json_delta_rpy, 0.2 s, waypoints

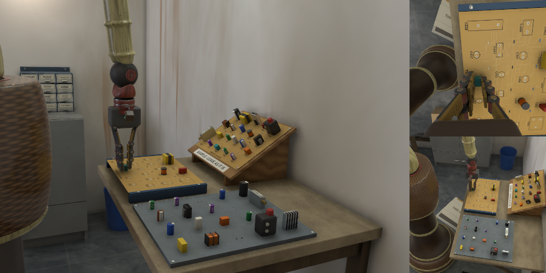R 449 19 46, 0 0 -100, 95 -31 0, 13. Camera -152 -984 412, 67 71 -23, 73 -68 4

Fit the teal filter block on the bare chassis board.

{"arm": {"position": {"x": -0.1, "y": -0.1, "z": -4.5}, "rotation": {"roll": 0.0, "pitch": -0.2, "yaw": 0.0}, "grip": 0.05}}
